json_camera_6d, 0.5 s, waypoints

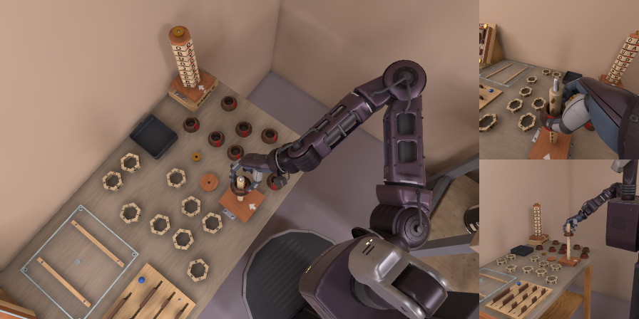R 6 63 911, -35 70 62, -80 -57 20, 35, tips 13 17 104, 20 64 105, 6 64 105, -9 35 47, -18 35 42. Base. Camera 1083, 0 -32 -95
{"arm": {"position": [0.006, 0.063, 0.911], "rotation": [-0.493, 0.425, -0.759, -0.798, -0.569, 0.200], "gripper": 0.035, "thumb": [0.013, 0.017, 0.104], "index": [0.020, 0.064, 0.105], "middle": [0.006, 0.064, 0.105], "ring": [-0.009, 0.035, 0.047], "little": [-0.018, 0.035, 0.042]}, "base": [0.000, 0.000, 0.000]}

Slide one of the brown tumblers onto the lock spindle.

{"arm": {"position": [0.006, 0.101, 1.025], "rotation": [-0.494, 0.425, -0.759, -0.797, -0.570, 0.200], "gripper": 0.020, "thumb": [0.016, 0.034, 0.100], "index": [0.019, 0.055, 0.104], "middle": [0.005, 0.055, 0.103], "ring": [-0.009, 0.036, 0.047], "little": [-0.018, 0.036, 0.042]}, "base": [0.000, 0.000, 0.000]}
